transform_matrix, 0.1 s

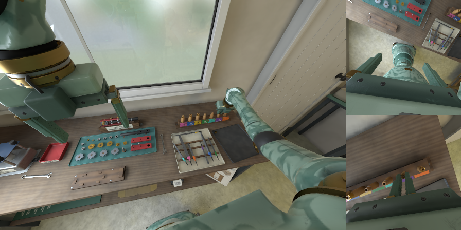R 586 -504 786, 32 -9 -94, -27 -96 0, 11. L 339 86 1156, 1 -1 -100, 0 -100 1, 110. Base. Camera 152 -25 1349, 65 -21 -73, -30 -95 0
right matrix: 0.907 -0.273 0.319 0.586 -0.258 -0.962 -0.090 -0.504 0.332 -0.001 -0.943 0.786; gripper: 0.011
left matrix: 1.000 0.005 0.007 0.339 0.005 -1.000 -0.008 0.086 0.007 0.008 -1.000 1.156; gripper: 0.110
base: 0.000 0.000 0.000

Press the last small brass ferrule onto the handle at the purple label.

right matrix: 0.908 -0.273 0.317 0.586 -0.258 -0.962 -0.089 -0.503 0.330 -0.001 -0.944 0.767; gripper: 0.000
